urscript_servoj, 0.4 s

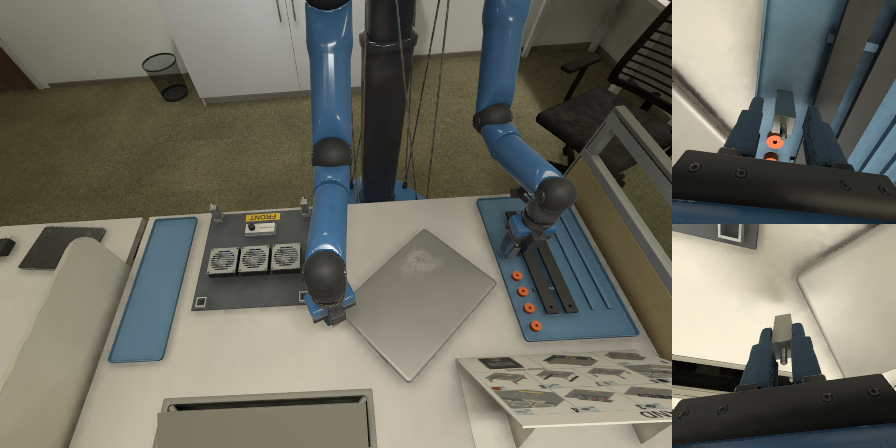R joints 14 38 66 0 -103 -26, 632 -355 861, 0 0 -100, -20 98 0, 19. L joints -6 19 87 0 -105 -4, 546 164 804, 1 0 -100, 18 98 0, 44. Torso joints 647. Base. Camera 885 -361 1598, -56 8 -83, 22 97 -6
servoj([0.2482, 0.6586, 1.1467, 0.0020, -1.8020, -0.4454]) # right
rq_move(204) # right
servoj([-0.1093, 0.3264, 1.5121, 0.0031, -1.8309, -0.0699]) # left
rq_move(136) # left
set_torso([0.647])
set_base([0.000, 0.000, 0.0000])

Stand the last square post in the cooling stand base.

servoj([0.2482, 0.6578, 1.1489, 0.0020, -1.8033, -0.4455]) # right
rq_move(254) # right
servoj([-0.1103, 0.3248, 1.5144, 0.0029, -1.8324, -0.0689]) # left
rq_move(255) # left
set_base([0.000, 0.000, 0.0002])
